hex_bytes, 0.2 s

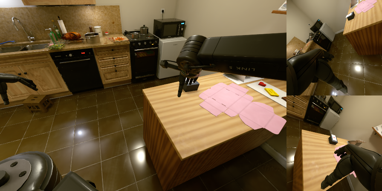R 164 290 387, 0 100 0, 46 0 89, 81, tips 13 -10 103, 18 89 104, 3 90 105, -11 90 102, -24 88 86. L -495 304 358, 0 100 0, -46 0 -89, 81, tips 13 10 103, 18 -89 104, 3 -89 105, -11 -90 102, -24 -88 86. Base. Head 28 41. Camera 1490, 0 65 76, 100 0 0

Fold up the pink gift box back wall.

7FE7FC7FE8008008000008008008008008008008008008008008008008008008008028047FE8008008000008008008008008008008008008008008008008008008007FF778829800800
